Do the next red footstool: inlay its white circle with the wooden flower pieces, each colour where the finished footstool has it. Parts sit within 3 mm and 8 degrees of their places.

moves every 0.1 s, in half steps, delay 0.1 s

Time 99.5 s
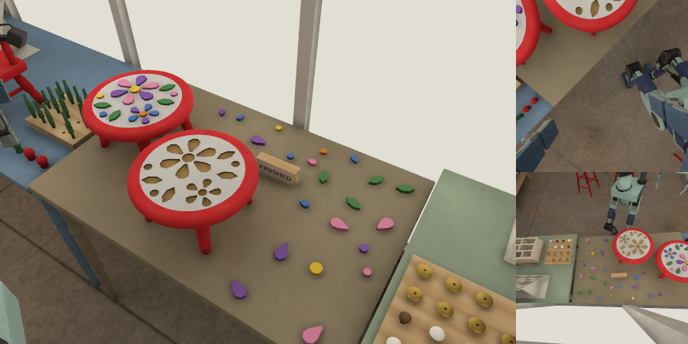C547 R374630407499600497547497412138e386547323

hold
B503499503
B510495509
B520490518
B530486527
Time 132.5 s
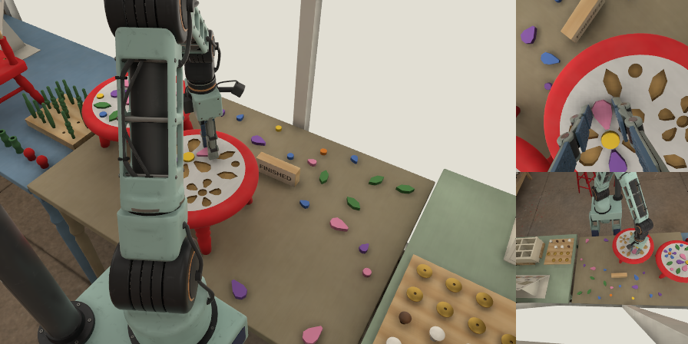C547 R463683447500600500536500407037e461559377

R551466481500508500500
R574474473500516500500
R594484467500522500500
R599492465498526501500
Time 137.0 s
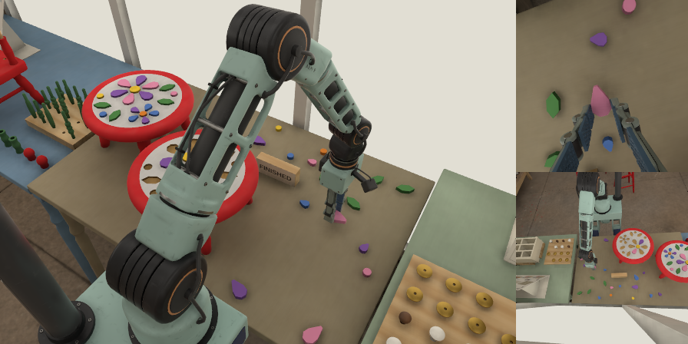C547 R539709420500600501441501419031e495573383

R457404512
R453402514
R448408517498502501500
R438418520
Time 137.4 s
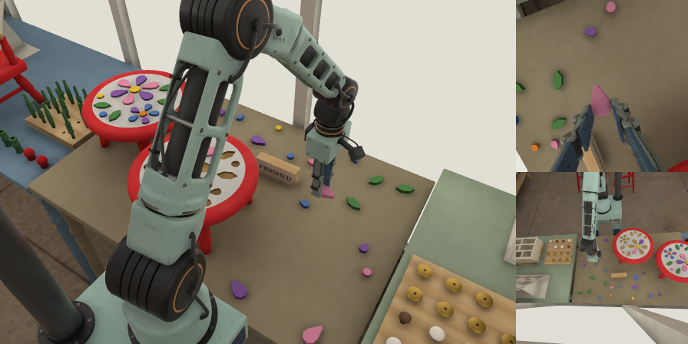C547 R529688423501600501441501420031e482561375

R426426522
R416440525498502501500
R406452528
R403466530
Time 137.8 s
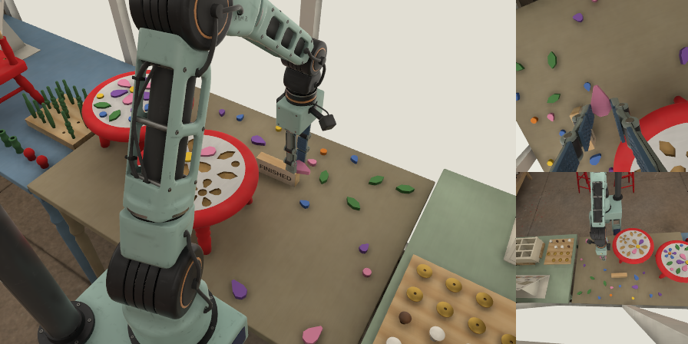C547 R511674429501600500440500420031e471554368

R397476533
R396488534501502502500
R395496532
R395500532
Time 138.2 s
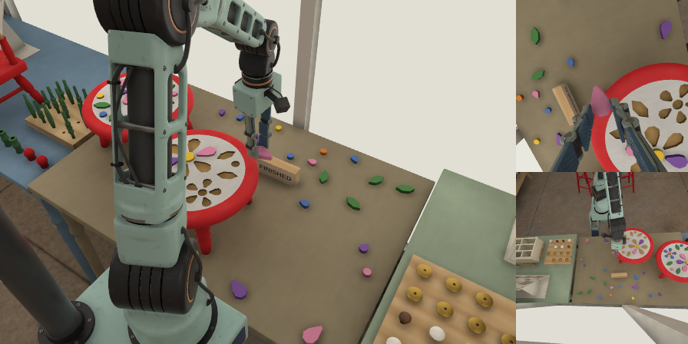C547 R488671436500600500439500421031e463553366

R395502532
R395504532500502500500
R396504531
R396508531
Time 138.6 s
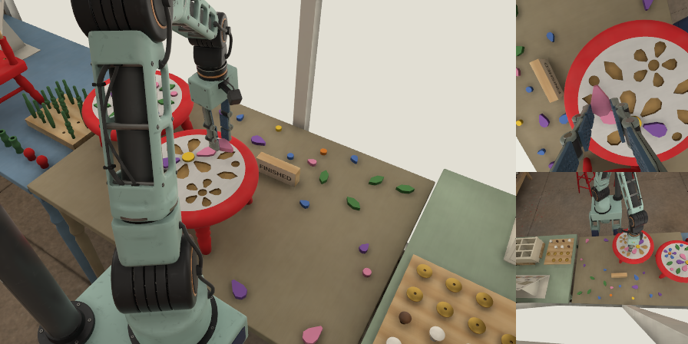C547 R465671443501600500438500422031e455554369

R396512534
R401520531501502502500
R412522527
R434522520
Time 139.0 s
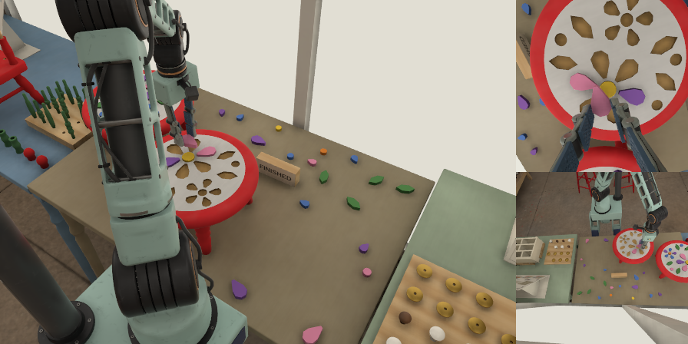C547 R445675449501600500437500422031e449557374

R455520513
R477518508
R493512504
R500506500
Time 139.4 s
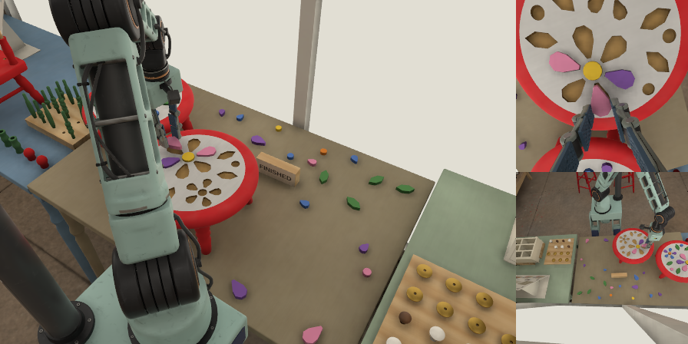C547 R437679451500600500437500422031e445560378

hold
hold
hold
R500506500
R500512500
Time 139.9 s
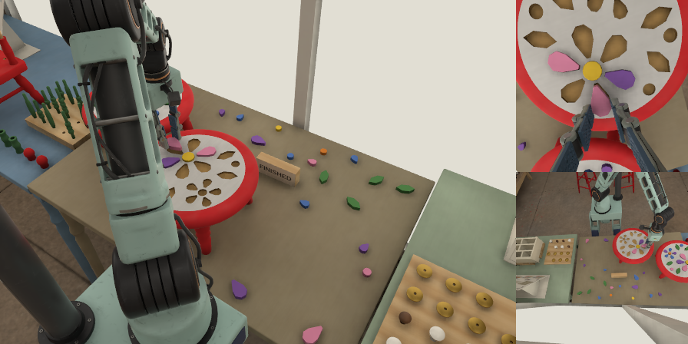C547 R437680451500600500437500422031e445561378

R499512498
R499510498
R500510500
R500510500
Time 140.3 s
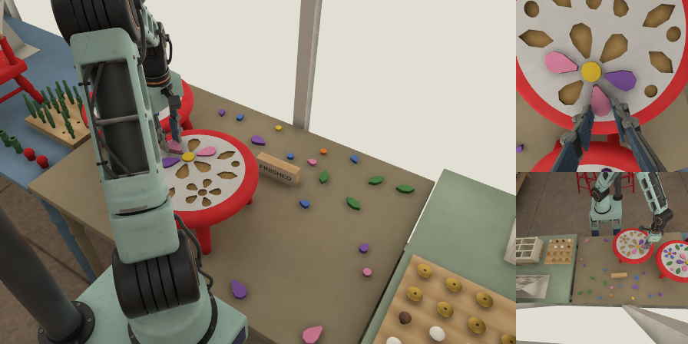C547 R437682451500600500437500422031e444561379

R500510500
R500508500
hold
hold
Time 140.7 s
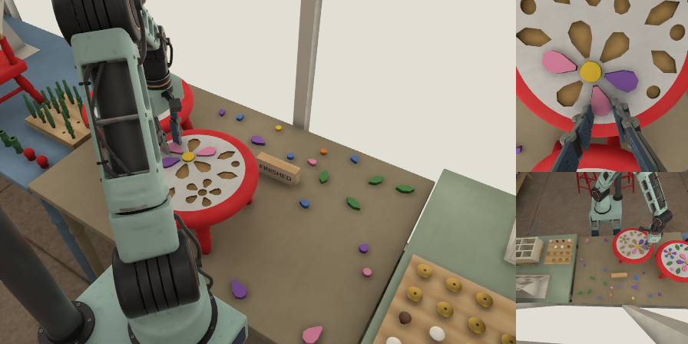C547 R437684451500600500437500422031e444562380

R500502500500500500510
R500502500500500500506
hold
hold
R502500499
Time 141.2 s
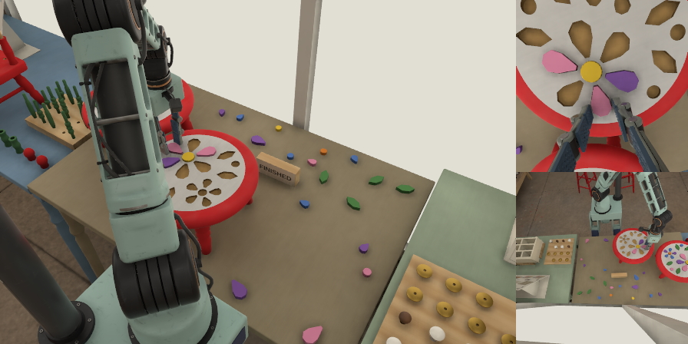C547 R437684451500600500437500422036e444562380

R507488501
R516472505500498500500
R545464516500494500500
R575468525500490500500
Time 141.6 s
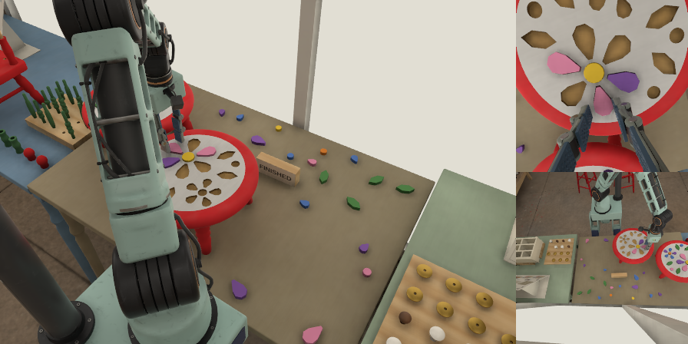C547 R440680452500600500438500421037e447561379

R594480531499484498500
R602490533501478497500
R603496535501474497500
R605498534501472497500
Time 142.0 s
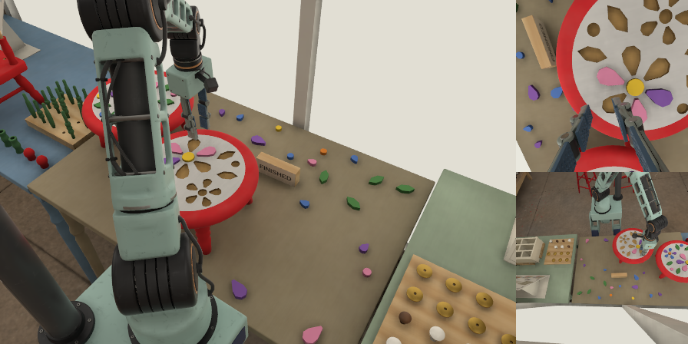C547 R461676459501600500450501413037e456563383

R605502534501470497500
R603504535502470499500
R605508534501470497500
R605516534501470497500
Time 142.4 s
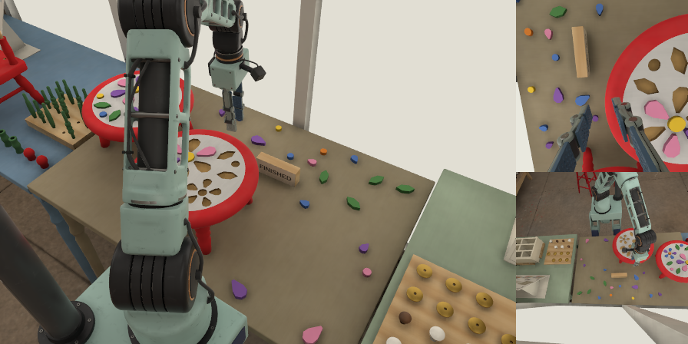C547 R481676466502600501468501405037e464567388

R599526535503470496500e559542529
R600534533503470496500
R596544530501470497500
R592552532501470497500
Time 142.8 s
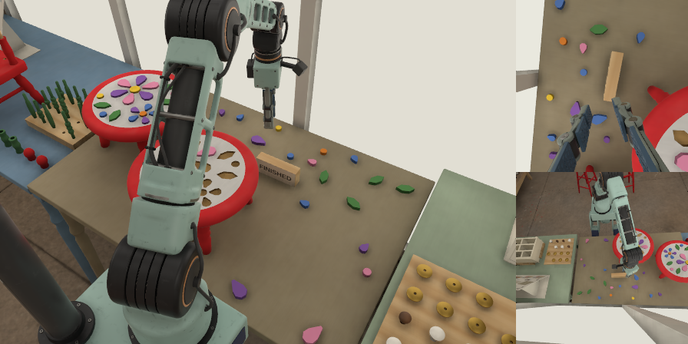C547 R507682474503600502494502400037e480580397

R584562529503472496500
R581570527503472496500
R578578526501470497500
R575580525501470497500
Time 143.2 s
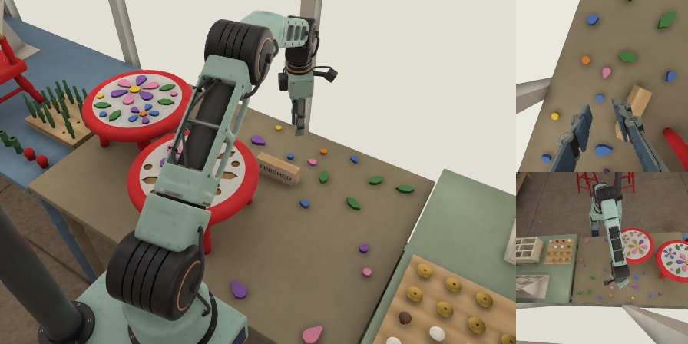C547 R523694479504600503513502401037e489592402

R570578524503474496500
R562572521503480496500
R546558518503486496500
R532542512501490497500
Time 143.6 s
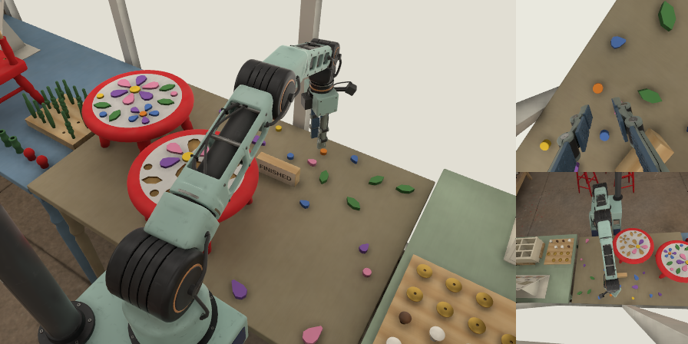C547 R539711484505600503533501405037e498615407

R515526508
R505516504
hold
R498502501502500499500
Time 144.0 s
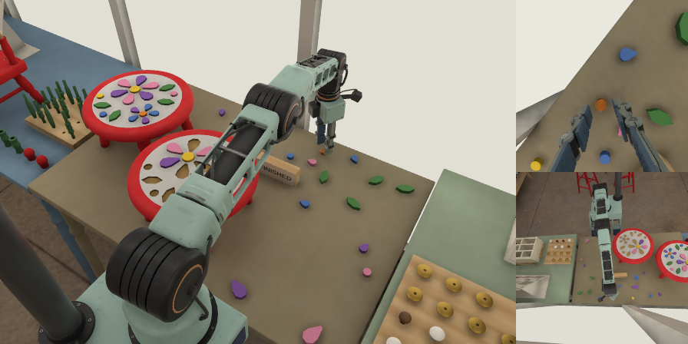C547 R543718486506600503537501407037e500626408

hold
R500500500
R501502502
R501514502
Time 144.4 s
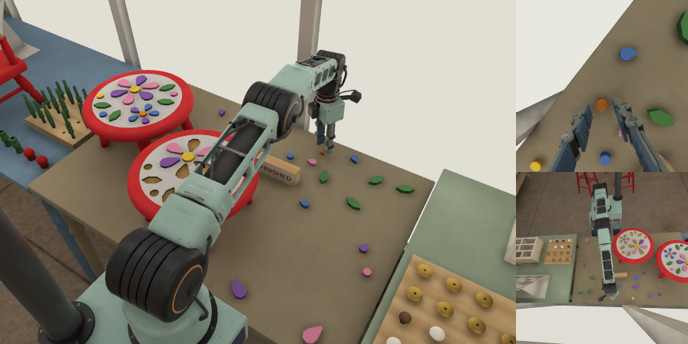C547 R543718486506600504537502407037e500624407

R499526503
R498522501
R500510500
hold
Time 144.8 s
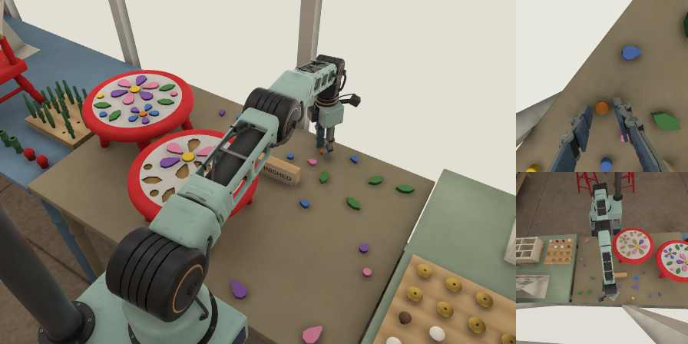C547 R543722486506600504537502407037e500628408

hold
R500500500500500500463
hold
hold
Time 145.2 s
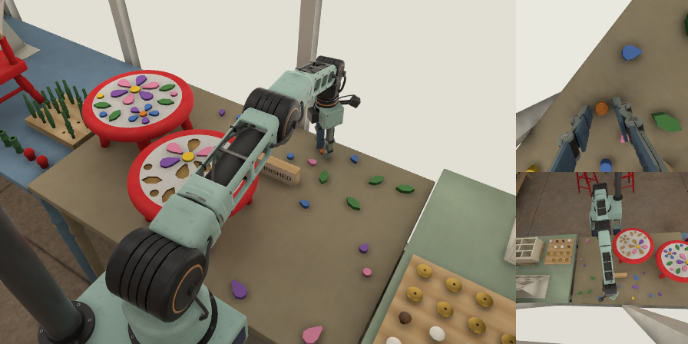C547 R543722486506600504537502407033e500628408

hold
hold
hold
hold
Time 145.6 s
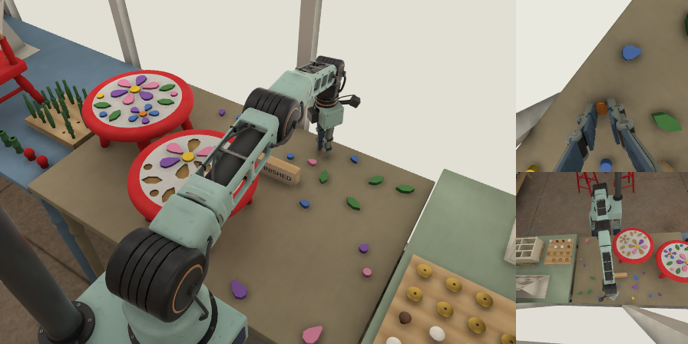C547 R543722486506600504537502407019e500628408

hold
R497484499
R493464495
R482438484
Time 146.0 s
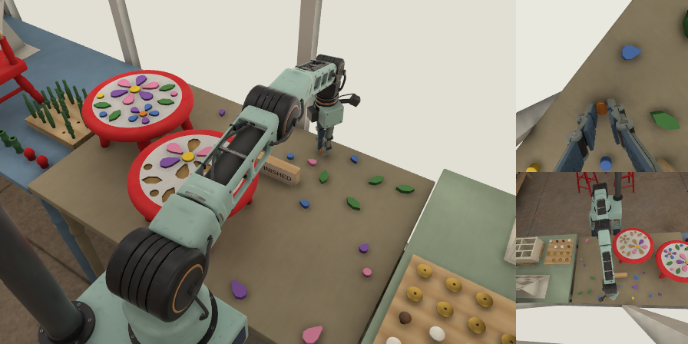C547 R542719486506600504537502407019e500623407

R475420475500502500500
R469406471498504501500
R465406469498504501500
R460406465498506501500
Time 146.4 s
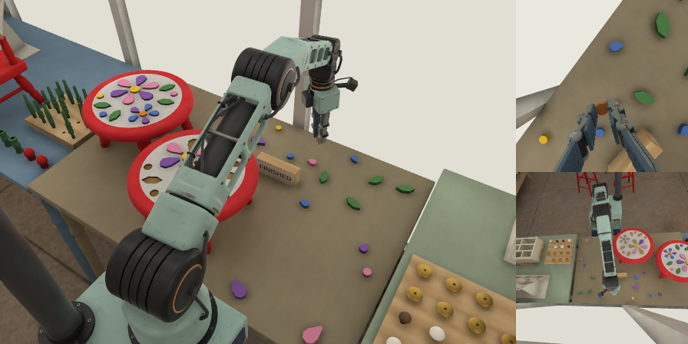C547 R536700480507600505535502406019e495599402

R456410460498506501500
R448420455498506501500
R440432448496506502500
R431444440496506502500
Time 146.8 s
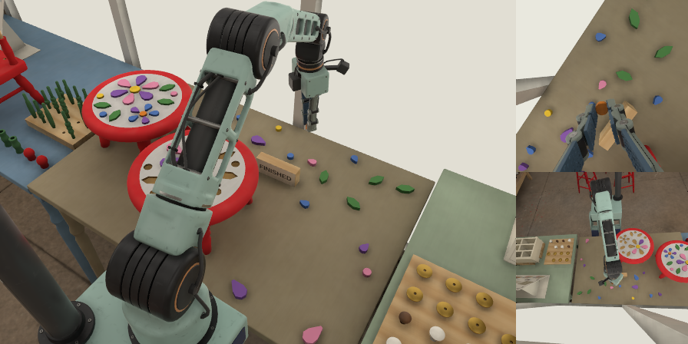C547 R524682470507600505531502405019e487578392

R426458435498506501500
R424470432498506501500
R422480431498506501500
R422490431496506502500
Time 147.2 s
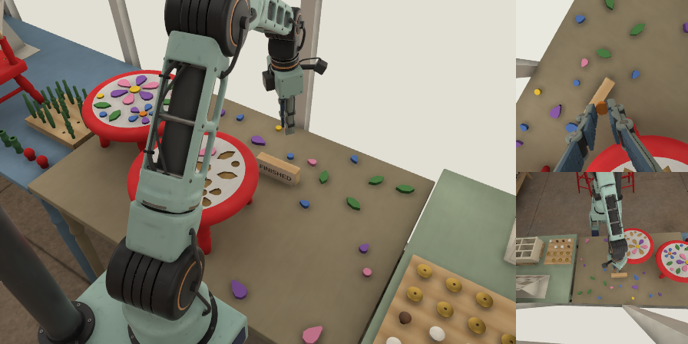C547 R508674455507600505526503404019e476562379

R421496429496506502500
R419500430498506501500
R418500428498506501500
R419500430498506501500
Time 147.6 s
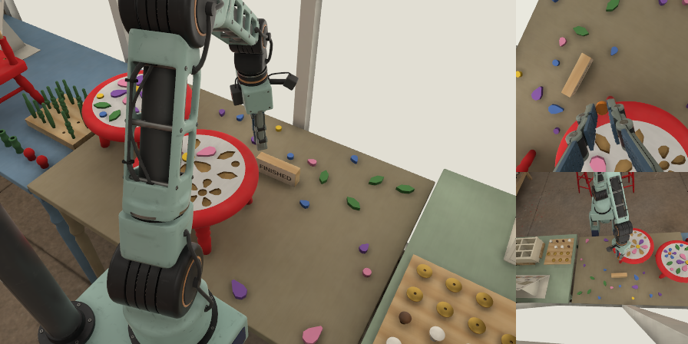C547 R490674439508600504522502402019e467554367

R421502429498506501500
R421506429498506501500
R422506431498506501500
R425510434498504501500
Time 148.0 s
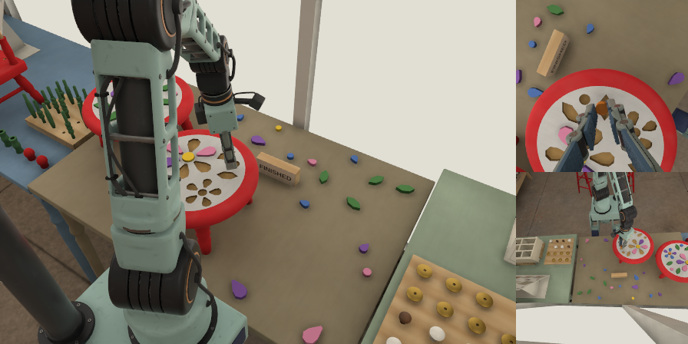C547 R472675423508600503517502402019e460548354

R432512441498504501500
R448514455
R465514469
R482514484
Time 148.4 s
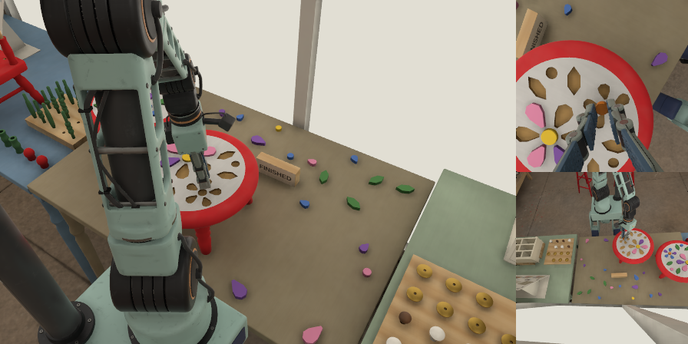C547 R460678413508600503515501401019e458547348

R495510496
R500506500
hold
hold
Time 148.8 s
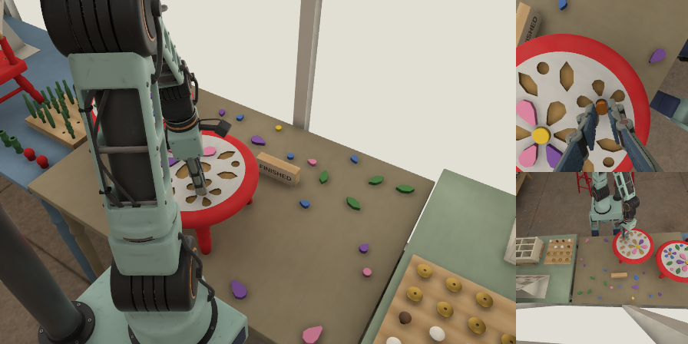C547 R460679412507600502515501401019e458547349

R501506502
R501512502
R501514502
R500512500
R500508500
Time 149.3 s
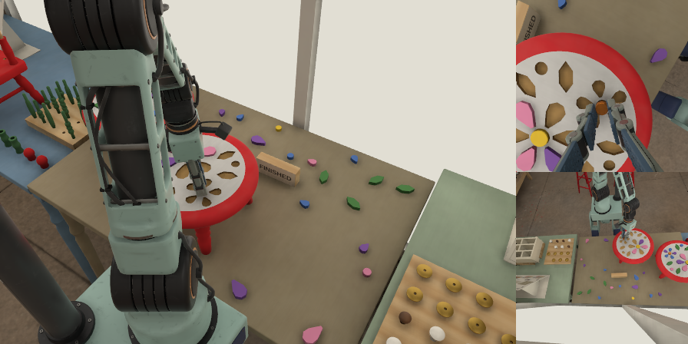C547 R460682413508600502515501401019e458548352

R500508500
R500508500
R500506500
R500504500
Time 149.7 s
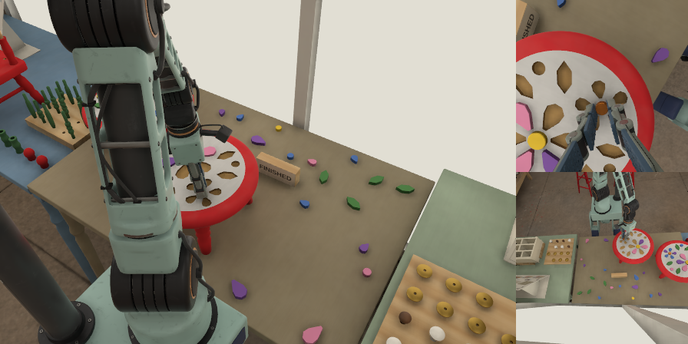C547 R460683413508600502515501401019e458548353

hold
hold
R500502500501500502510
R500502500501500502506
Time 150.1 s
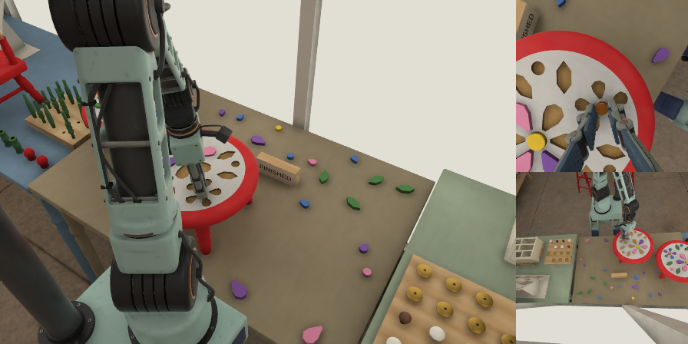C547 R460684413507600502515501401021e458548353

hold
hold
R503494501
R507478501500502500500
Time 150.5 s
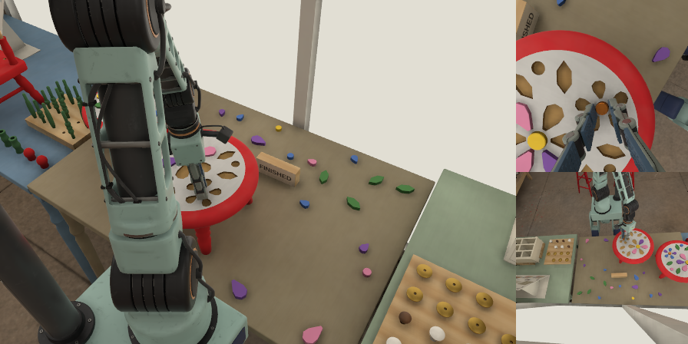C547 R460683413507600502515501401025e458548352

R524466507500504500511
R550466516500508500500
R575474525501514502500
R593486529501520502500
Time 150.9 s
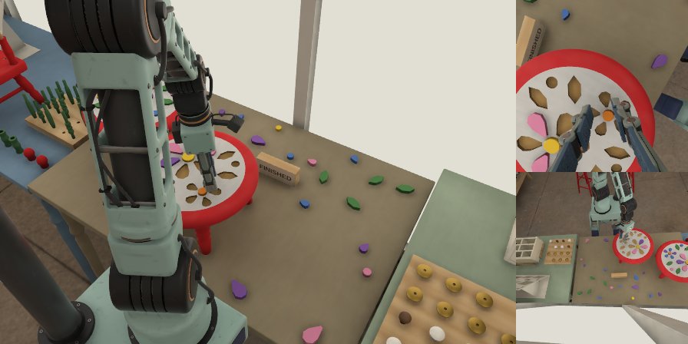C547 R470676416506600502509502400036e460547350

R605494534501524502500
R605498534501524502500
R605500534501526502500
R605504534501526502500
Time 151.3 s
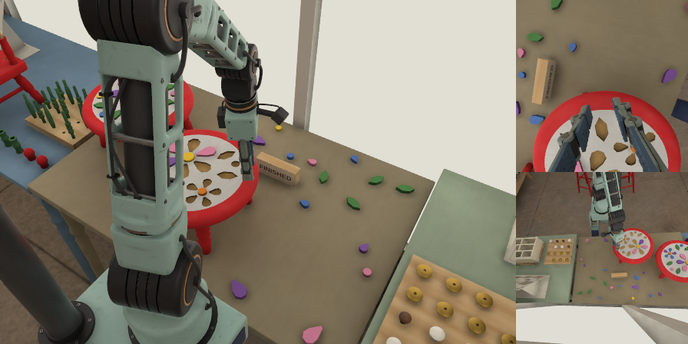C547 R490675422504600502493502400036e465549356

R604516532501524502500
R599530531501524502500
R590548528500526500500e553540560
R575568525500526500500
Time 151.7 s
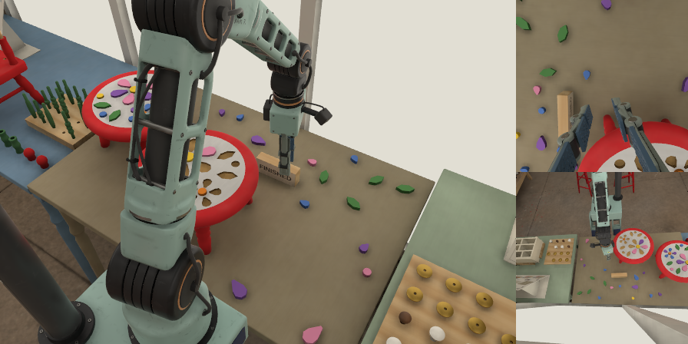C547 R515682430502600500471501404036e477558371

R556584520501526502500
R533598511501524502500
R522604506502524499500
R515602506502522499500
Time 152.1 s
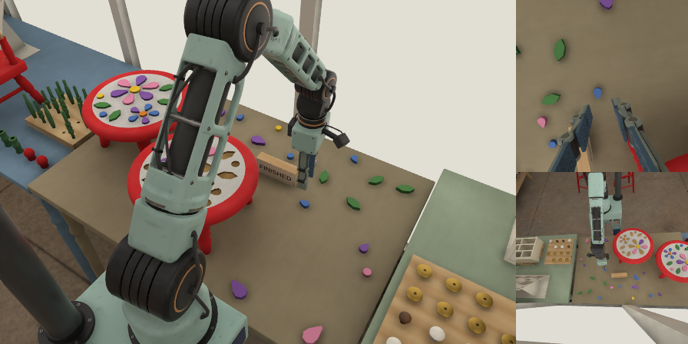C547 R525703433500600499453500412036e487570384

R507584505502518499500
R504566503502512499500
R501542502502506499500
R500524500
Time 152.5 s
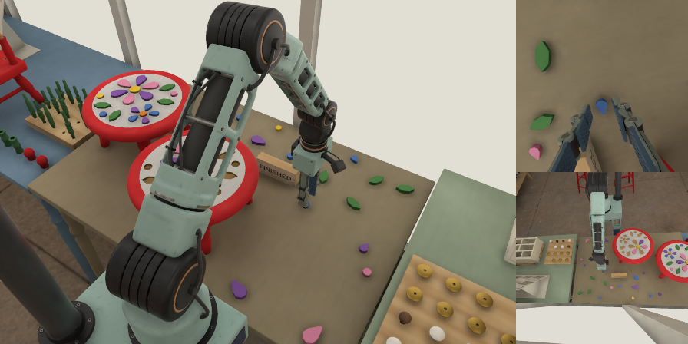C547 R526718434500600500445500417036e491579391

R498510501
hold
hold
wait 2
R500510500500502500500
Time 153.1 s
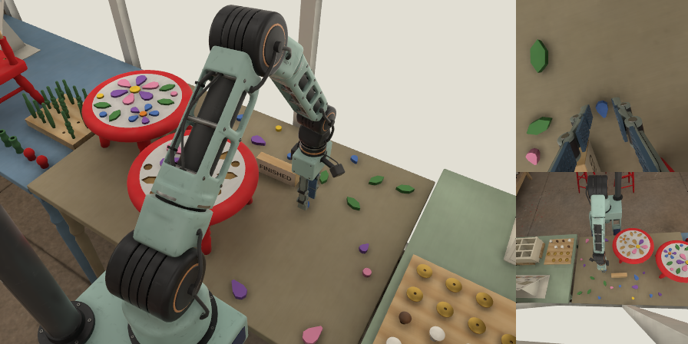C547 R526719434500600500445500417036e491580392

R500520500
R500518500
R501508502
R501502502
